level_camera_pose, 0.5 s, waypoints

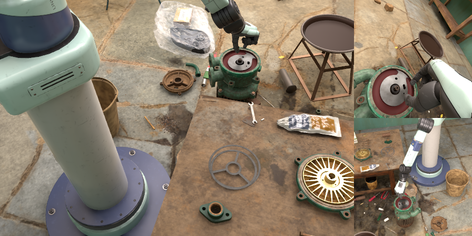R 189 806 995, 0 100 1, 77 0 63, 13, tips 15 27 124, 15 66 126, 6 44 74, -10 40 66, -21 39 59. Camera 1187, -5 77 64, 100 6 0
R547701499500600501577500563013t500500500i500500500m500500500r500500500l500500500

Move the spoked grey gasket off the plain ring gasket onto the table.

R547700499500600500575500566017t499495501i499507501m500501500r500501500
